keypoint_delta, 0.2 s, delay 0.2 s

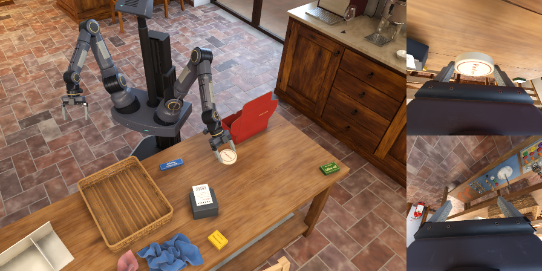R -716 1198 1341, 1 85 -53, 100 0 3, 110. L 122 1244 1100, 40 82 -42, 72 0 69, 90. Base. Camera 2112, 0 71 71, 100 0 0

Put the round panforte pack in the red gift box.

R499500500 L476496546494502494498501503 B500500500
